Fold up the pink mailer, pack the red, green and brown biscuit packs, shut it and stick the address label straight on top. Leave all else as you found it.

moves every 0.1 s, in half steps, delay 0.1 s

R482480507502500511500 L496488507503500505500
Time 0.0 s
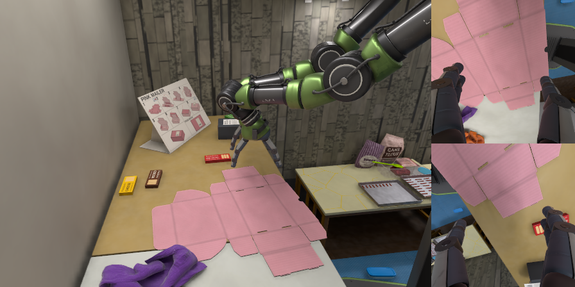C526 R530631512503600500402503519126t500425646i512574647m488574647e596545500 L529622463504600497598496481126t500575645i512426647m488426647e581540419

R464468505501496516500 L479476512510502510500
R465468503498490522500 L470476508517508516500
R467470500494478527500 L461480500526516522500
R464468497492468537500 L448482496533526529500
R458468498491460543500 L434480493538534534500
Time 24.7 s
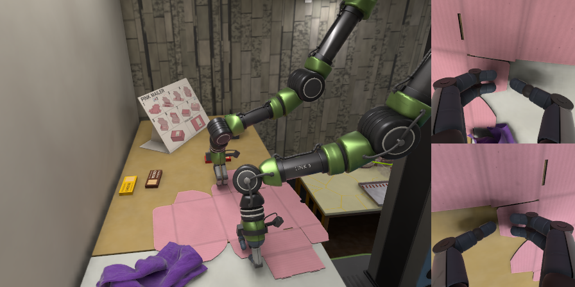C526 R498660492505598480521479405020t500481630i512518631m488518631e582567506 L517660403495598520522521405019t500519630i512482631m488482631e603571409

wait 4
Rt500498501 Lt500501500
L494490501
L496492501
hold
Lt500501501
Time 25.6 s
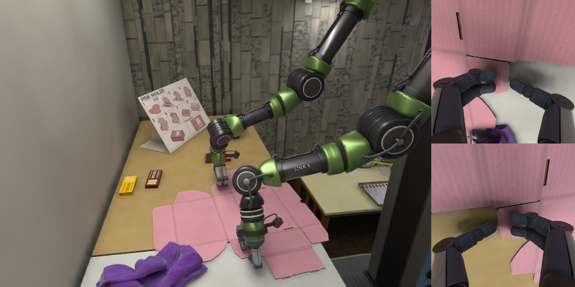C526 R498661492505598480521479404020t500482629i512518631m488518631e581567506 L517661403495598520522521405019t500519629i512482631m488482631e602571409

Rt500498502
hold
Lt500502502
R473466492t500497502
R474466489 L491488504
R475466483 L490488510t500503502
R476468479 L489488514501500506500
R476468477 L488488518t500503502
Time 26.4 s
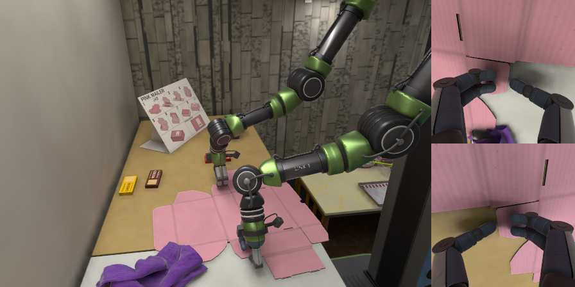C526 R498660492504598480521480404021t500480630i512518631m488518631e581567506 L517661403495598520522520405019t500519629i512482631m488482631e602571409

R477468475 L486488520
R477468475 L486490518
R474468478t500499501 L487490514
Lt500500501
Rt500502501 Lt500499501
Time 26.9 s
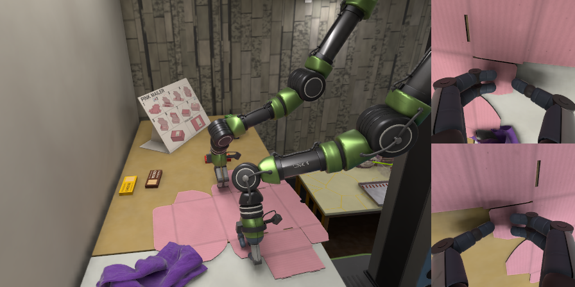C526 R498660489504598481521480404023t500478630i512518631m488518631e581566505 L517660406495598519522520404022t500522630i512482631m488482631e602571410

Rt500503500 Lt500497501
Rt500504500
Rt500505500 Lt500496501
Lt500495501
R474470487t500506500
R482472490 L496492511t500495500
R500480498496502509500t500507499 L507496518503502505500t500495500
R527488510497504505500 L523500527504504503500t500495500
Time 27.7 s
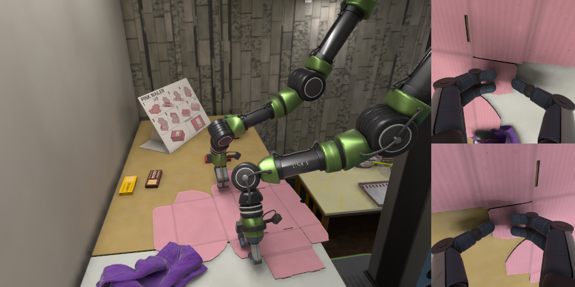C526 R498660489504598481521480404023t500478631i512518631m488518631e582567505 L517660406495598519522519404021t500521630i512482631m488482631e602571410

R553496521498506502500t500507498 L536500536504506503500
R566498528 L542500543503508505500t500495500
R567498530495506503500 L543500548503508505500t500494500
R567498530497506504500 L546502546504508503500t500493499
R571500533498508502500t500507498 L552506545502508500500t500492497
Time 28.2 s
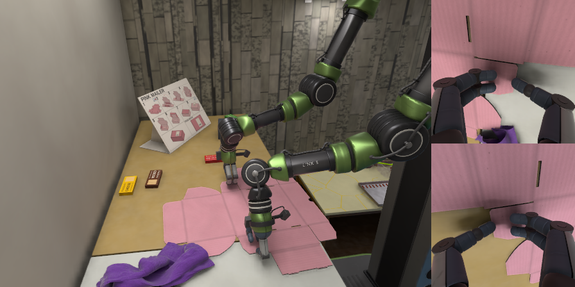C526 R508660495503598481518480404022t500479631i512518631m488518631e595574509 L524660411495598519518520404022t500522632i512482631m488482631e611575412

R571504531498508500500t500508497 L552506543
R564504527t500509496 L547506538502506500500t500491496
R551502519498504500500 L536502532t500491496
R533496509t500510495 L522498523504504501500t500490496
R516490499 L509492514t500490495
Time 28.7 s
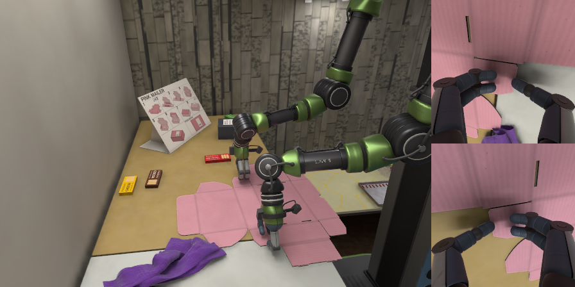C526 R521660501501598480514480403023t500478631i512518631m488518631e609579514 L533660417496598519514520403022t500522631i512482631m488482631e620578413

R507484495t500511494 L502484511
R504476491496500499500 L502476511504500501500t500489494
R504468489t500511494 L501468515t500489494
R506462483t500511494 L500462518504500501500t500489494
R506462479496500499500t500511494 L500460522506500501500t500489494
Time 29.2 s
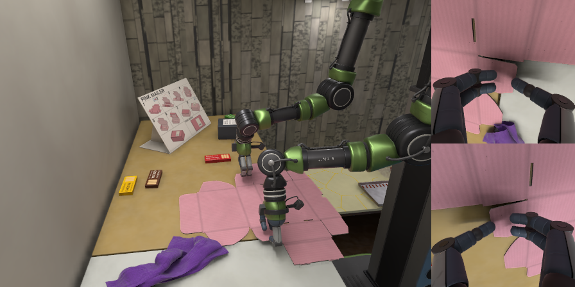C526 R522656502502598479513479403022t500480630i512518631m488518631e612579515 L534656418496598521513521403021t500521630i512482631m488482631e622579412

R507464475496500499500 L499464526t500489495
R508470473494500499500 L498468530
R507476477t500506498 L499474526504502501500
R506482491t500502501 L501482515t500496499
R503484507t500499502 L503486496t500499501
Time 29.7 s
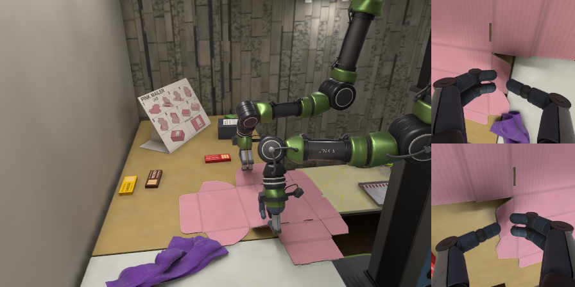C526 R523648499502597477513477404013t500488625i512518631m488518631e613580514 L533648421495597522514523404014t500513625i512482631m488482631e623579413

R499484524t500496504 L506484479t500503503
R498484528t500493504 L508484471t500507504
R502490521t500493503 Lt500507503
Lt500506502
L503500496
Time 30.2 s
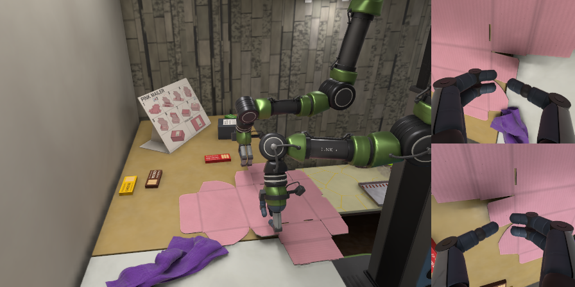C526 R522645501502597476513476404018t500483629i512518631m488518631e613580515 L533645419495597524513524404016t500516628i512482631m488482631e625579412

hold
hold
hold
hold
R506502501 L504502501
R508506502 L506504501
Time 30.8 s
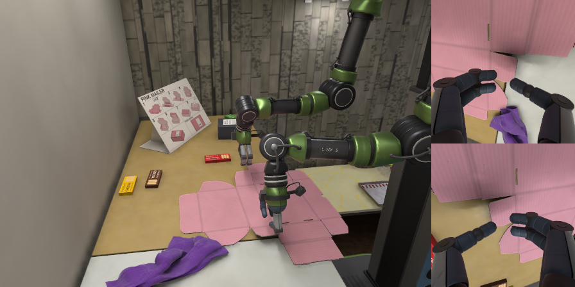C526 R522644502502597476513476404020t500481629i512518631m488518631e613580515 L533645419495597524513524404019t500519629i512482631m488482631e625579412

R510508502 L508504502
hold
hold
L504502499
hold
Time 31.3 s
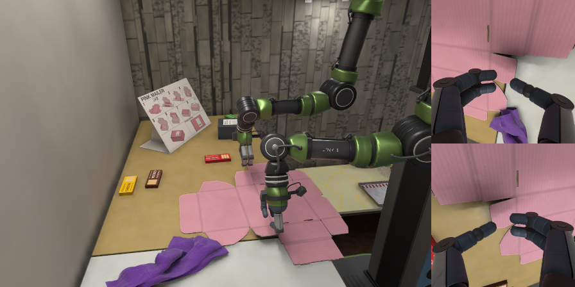C526 R523645502502597476513476404020t500481629i512518631m488518631e614580515 L534645419495597524513524404019t500519629i512482631m488482631e625579412

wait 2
R502500498 L504502499 B500500499
R505500495502498500500 L509502496500498500500 B502500497
R506500489 L514500491500496500500 B503501494
R508502483500496500500 L521502486500494500500 B505501490
R509502477500494500500 L526502481500494500500 B506502487
